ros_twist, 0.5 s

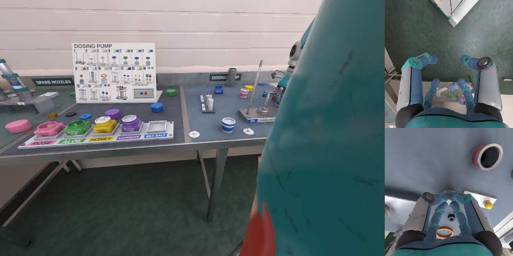R 115 -791 29, 0 0 -100, -97 -23 0, 8, tips 0 -9 122, 9 0 123, 0 12 123, -12 0 124. L 333 217 137, 1 0 -100, -100 1 -1, 59, tips 0 36 123, 36 0 123, 0 -36 123, -36 0 123. Base. Head -54 34. Camera 127 -72 277, 48 -67 -57, -81 -58 0

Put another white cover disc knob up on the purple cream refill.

right_twist: {linear: {x: 0.172, y: 0.082, z: 0.095}, angular: {x: 0.00, y: 0.00, z: 0.00}}
right_gripper: {position: 0.001}
right_thumb: {thumb_x: 0.000, thumb_y: 0.002, thumb_z: -0.001}
right_index: {index_x: -0.002, index_y: 0.000, index_z: -0.003}
right_middle: {middle_x: 0.000, middle_y: -0.004, middle_z: -0.002}
right_ring: {ring_x: 0.004, ring_y: 0.000, ring_z: -0.002}
left_twist: {linear: {x: 0.000, y: 0.000, z: 0.000}, angular: {x: 0.00, y: 0.00, z: 0.00}}
left_gripper: {position: 0.060}
left_thumb: {thumb_x: 0.000, thumb_y: 0.000, thumb_z: 0.000}
left_index: {index_x: 0.000, index_y: 0.000, index_z: 0.000}
left_middle: {middle_x: 0.000, middle_y: 0.000, middle_z: 0.000}
left_ring: {ring_x: 0.000, ring_y: 0.000, ring_z: 0.000}
cmd_vel: {linear: {x: 0.000, y: 0.000}, angular: {z: 0.000}}
head: {pan: 0.00, tilt: 0.00}
